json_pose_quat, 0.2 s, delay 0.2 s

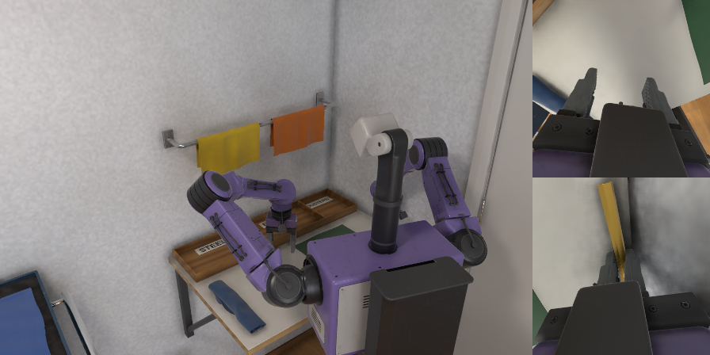R 564 -336 18, 14 -31 -94, 39 -85 34, 13. L 442 140 111, 1 0 -100, -42 -91 -1, 65. Base. Camera -752 485 1001, 87 -22 -45, -26 -97 -3
{"right": {"position": [0.564, -0.336, 0.018], "rotation": [0.169, 0.962, 0.212, 0.038], "gripper": 0.013}, "left": {"position": [0.442, 0.140, 0.111], "rotation": [0.003, -0.976, 0.217, -0.003], "gripper": 0.065}, "base": [0.000, 0.000, 0.000]}

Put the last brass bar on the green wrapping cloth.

{"right": {"position": [0.562, -0.334, 0.022], "rotation": [0.170, 0.962, 0.212, 0.038], "gripper": 0.003}}
